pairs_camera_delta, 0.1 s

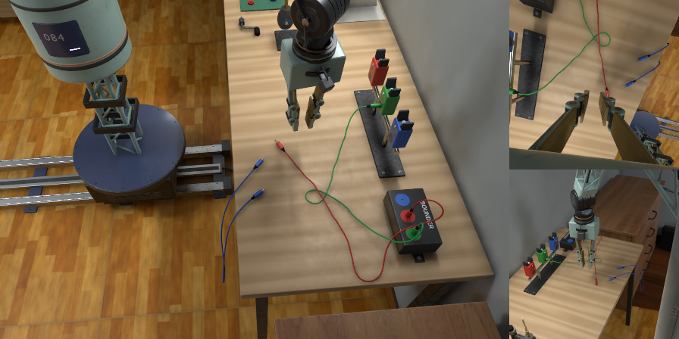R 122 -128 1056, 0 52 86, -97 19 -12, 28. Camera 920, -2 -56 -82

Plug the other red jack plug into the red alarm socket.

position x=-16 y=+15 z=+13 rotation rx=+0.5 ry=-5.3 rz=-7.3
